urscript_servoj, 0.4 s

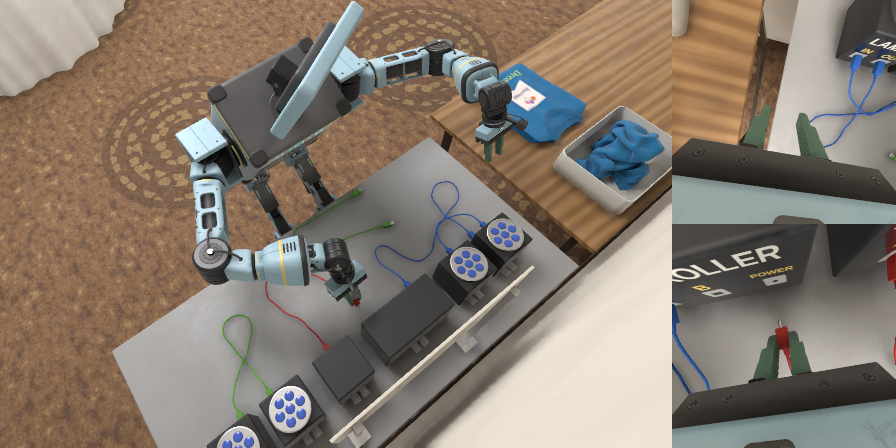R joints 127 32 -96 94 75 -76 63, 618 -144 61, 34 1 -94, 4 -100 0, 15. L joints 119 75 -69 97 84 -88 21, 548 486 162, 34 0 -94, 0 -100 0, 36. Torso joints 312. Base. Camera 917 -373 1233, -40 26 -88, 61 79 -4
servoj([2.2129, 0.5562, -1.6804, 1.6423, 1.3121, -1.3233, 1.0953]) # right
rq_move(221) # right
servoj([2.0826, 1.3125, -1.2104, 1.6909, 1.4627, -1.5386, 0.3600]) # left
rq_move(172) # left
set_torso([0.312])
set_base([0.000, 0.000, 0.0000])

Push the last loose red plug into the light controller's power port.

servoj([2.2043, 0.5226, -1.6846, 1.5571, 1.3074, -1.3106, 1.0878]) # right
rq_move(255) # right
servoj([2.0847, 1.3118, -1.2090, 1.6898, 1.4640, -1.5409, 0.3592]) # left
set_torso([0.311])
set_base([0.000, 0.000, 0.0002])
